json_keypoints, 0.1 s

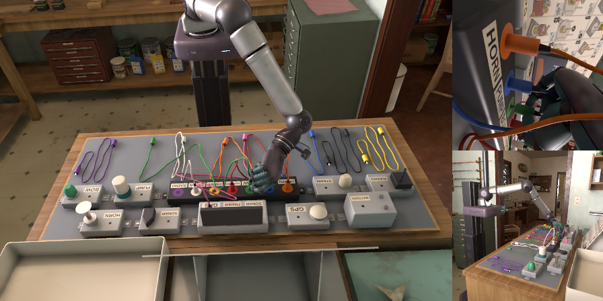R 667 143 966, 9 -84 -54, 100 8 4, 2, tips 15 34 107, 18 58 109, 6 45 63, -10 43 56, -22 42 50. Base. Camera 1314 123 1708, -73 -4 -68, 0 100 -6
{"arm": {"points": [656.9, 243.4, 1030.6, 656.4, 141.9, 965.5, 678.4, 143.6, 966.5], "thumb": [15.1, 34.4, 106.5], "index": [18.1, 57.7, 109.5], "middle": [6.5, 45.1, 62.7], "ring": [-10.3, 42.9, 55.6], "little": [-22.1, 42.1, 50.4]}, "base": [0.0, 0.0, 0.000]}

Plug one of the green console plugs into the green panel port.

{"arm": {"points": [654.4, 243.7, 1025.7, 654.8, 142.3, 960.7, 674.8, 143.8, 961.5], "thumb": [21.1, 59.4, 89.5], "index": [24.3, 33.7, 90.4], "middle": [6.5, 45.2, 62.7], "ring": [-10.5, 43.2, 55.4], "little": [-21.6, 42.0, 50.5]}, "base": [-0.1, 0.0, 0.000]}
